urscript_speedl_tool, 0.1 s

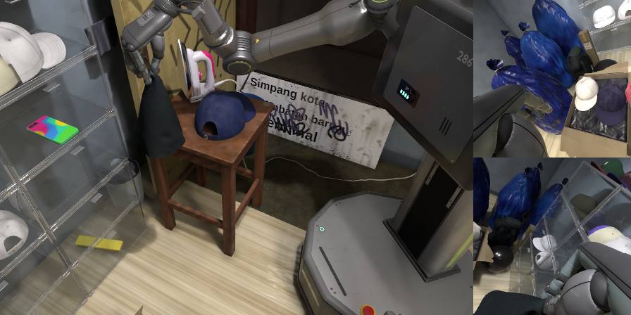R -218 483 793, -7 100 2, -85 -5 -52, 0, tips 18 45 149, 26 59 149, 4 55 148, -15 57 145, -32 60 130. L 123 647 86, 0 100 0, 96 0 28, 114, tips 18 13 147, 25 -124 148, 5 -125 149, -15 -125 145, -33 -123 122. Camera 1375, 0 69 72, 100 -1 0

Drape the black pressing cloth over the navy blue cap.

speedl(in_tool([-0.034, -0.217, -0.062, 0.04, 0.00, -0.58]), a=5) # right
rq_move(255) # right
set_thumb([0.000, 0.000, 0.000]) # right
set_index([0.000, 0.000, 0.000]) # right
set_middle([0.000, 0.000, 0.000]) # right
set_ring([0.000, 0.000, 0.000]) # right
set_little([0.000, 0.000, 0.000]) # right
speedl(in_tool([0.005, 0.000, -0.003, 0.00, 0.00, 0.00]), a=5) # left
rq_move(0) # left
set_thumb([0.000, 0.000, 0.000]) # left
set_index([0.000, 0.000, 0.000]) # left
set_middle([0.000, 0.000, 0.000]) # left
set_ring([0.000, 0.000, 0.000]) # left
set_little([0.000, 0.000, 0.000]) # left
